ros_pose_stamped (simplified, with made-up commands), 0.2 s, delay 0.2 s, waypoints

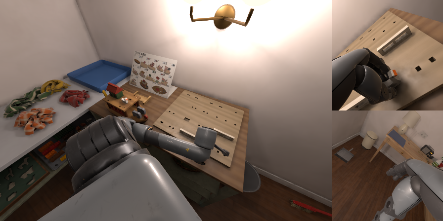R 422 -437 340, 0 0 -100, 36 -93 0, 96, tips 17 -13 122, 29 106 123, 6 107 125, -18 107 121. L 465 167 38, 0 -1 -100, -95 -32 1, 21, tips 16 -27 124, 25 -65 125, 6 -65 125, -13 -41 66. Base. Head 52 46. Camera 100 63 614, 43 55 -72, 78 -62 0
right_pose: {position: {x: 0.4216, y: -0.4369, z: 0.3404}, orientation: {x: -0.983, y: -0.185, z: 0.000, w: 0.001}}
right_gripper: {position: 0.0960}
right_thumb: {thumb_x: 0.0169, thumb_y: -0.0126, thumb_z: 0.1220}
right_index: {index_x: 0.0291, index_y: 0.1060, index_z: 0.1235}
right_middle: {middle_x: 0.0056, middle_y: 0.1069, middle_z: 0.1246}
right_ring: {ring_x: -0.0180, ring_y: 0.1068, ring_z: 0.1211}
left_pose: {position: {x: 0.4649, y: 0.1667, z: 0.0377}, orientation: {x: 0.814, y: -0.581, z: 0.002, w: 0.004}}
left_gripper: {position: 0.0215}
left_thumb: {thumb_x: 0.0164, thumb_y: -0.0272, thumb_z: 0.1239}
left_index: {index_x: 0.0251, index_y: -0.0650, index_z: 0.1248}
left_middle: {middle_x: 0.0056, middle_y: -0.0653, middle_z: 0.1246}
left_ring: {ring_x: -0.0131, ring_y: -0.0406, ring_z: 0.0664}
base: {forward: 0.0000, left: 0.0000, turn_left: 0.000}
head: {pan: 0.899, tilt: 0.799}

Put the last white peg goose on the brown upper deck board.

right_pose: {position: {x: 0.4217, y: -0.4368, z: 0.3405}, orientation: {x: -0.983, y: -0.186, z: 0.000, w: -0.001}}
left_pose: {position: {x: 0.4656, y: 0.1664, z: 0.0336}, orientation: {x: 0.814, y: -0.581, z: 0.003, w: 0.004}}
left_gripper: {position: 0.0000}
left_thumb: {thumb_x: 0.0164, thumb_y: -0.0358, thumb_z: 0.1239}
left_index: {index_x: 0.0238, index_y: -0.0557, index_z: 0.1249}
left_middle: {middle_x: 0.0056, middle_y: -0.0575, middle_z: 0.1246}
left_ring: {ring_x: -0.0132, ring_y: -0.0406, ring_z: 0.0665}
base: {forward: 0.0000, left: 0.0001, turn_left: -0.001}
head: {pan: 0.893, tilt: 0.801}
